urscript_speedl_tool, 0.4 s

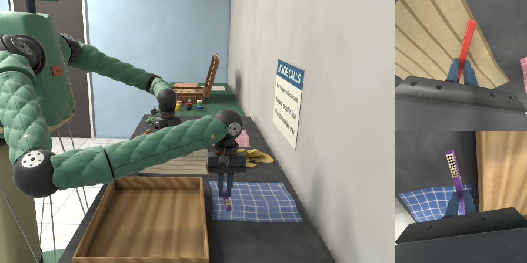R 90 479 954, 0 100 0, -100 0 -7, 14. L -128 527 1536, 0 100 0, 78 0 62, 14. Base. Camera 1431, 1 29 96, 100 -2 0

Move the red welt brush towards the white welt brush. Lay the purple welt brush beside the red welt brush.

speedl(in_tool([-0.079, 0.017, -0.008, 0.00, 0.00, 0.02]), a=5) # right
rq_move(255) # right
speedl(in_tool([-0.082, -0.016, 0.007, 0.00, 0.00, 0.64]), a=5) # left
rq_move(255) # left
set_base([0.000, 0.000, 0.000])
